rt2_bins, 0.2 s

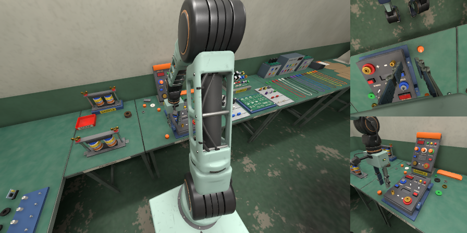R 453 -73 111, 0 0 -100, 3 100 0, 42. Base. Camera -6 105 682, 64 -26 -72, -37 -93 0

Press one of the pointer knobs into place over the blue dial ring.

0 120 157 113 128 128 128 178 128 128 128
